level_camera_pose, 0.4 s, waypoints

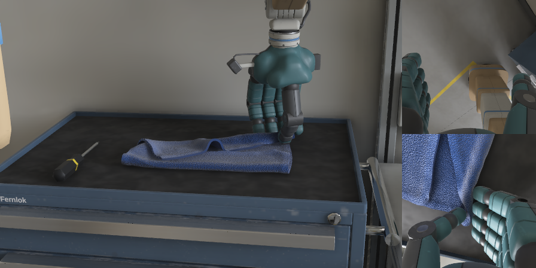R 157 374 1128, 0 100 6, -24 -5 97, 10, tips 0 -19 179, 43 17 183, 14 17 183, -14 17 183, -43 17 183. L -932 309 862, 0 100 0, 82 0 57, 156, tips 0 97 180, 43 -93 183, 14 -93 183, -14 -93 183, -43 -93 183. Camera 407, -1 32 95, 100 3 0
R539594532500600506476495597010t500500500i500500500m500500500r500500500l500500500 L267577465500600500582500557156t500500500i500500500m500500500r500500500l500500500

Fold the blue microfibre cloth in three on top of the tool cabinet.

R539594533500600506476495597000t500527486i500487495m500487495r500487495l500487495
